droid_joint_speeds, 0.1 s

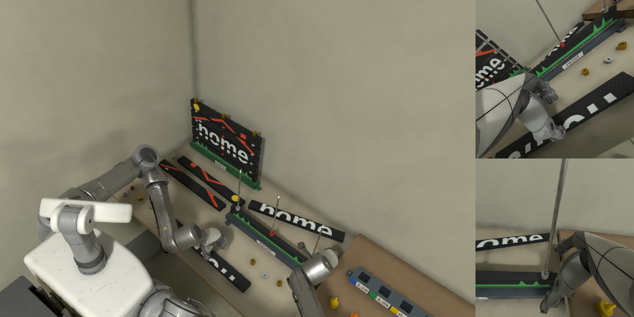R joints 27 81 -45 117 37 -47 96, 631 -415 126, 19 36 -91, 89 -46 0, 104, tips 9 -10 133, 26 112 135, 7 113 135, -11 44 71. L joints 81 26 -104 128 31 -89 123, 468 -63 69, 0 0 -100, -99 13 0, 59, tips 13 -14 134, 25 -89 136, 6 -89 136, -11 -89 131. Torso joints 702. Base. Camera -131 -519 1270, 62 39 -68, 56 -83 4

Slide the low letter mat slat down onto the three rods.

[0.00, 0.00, 0.00, 0.00, 0.00, 0.00, 0.00, 0.00, 0.000, 0.000, 0.000, 0.000, 0.000, 0.000, 0.000, 0.000, 0.000, 0.000, 0.000, 0.000, -0.16, -0.07, -0.11, -0.16, -0.19, 0.06, 0.00, 0.43, 0.000, 0.000, 0.000, 0.000, 0.000, 0.000, 0.000, 0.000, 0.000, 0.000, 0.000, 0.000, 0.000, 0.000, 0.000, 0.00]
